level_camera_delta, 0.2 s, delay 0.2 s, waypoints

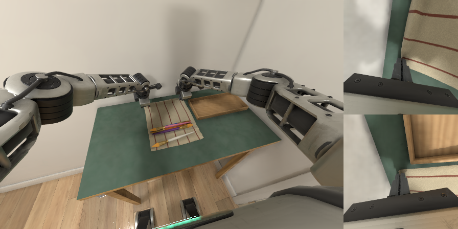R 55 455 549, -10 92 39, 25 40 -88, 2. L -153 455 492, -11 92 38, 25 40 -88, 2. Base. Head -12 48. Camera 475, 0 74 67, 100 0 0

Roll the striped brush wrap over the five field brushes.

R499502503501500500498 L499502503501500500498 B500500500
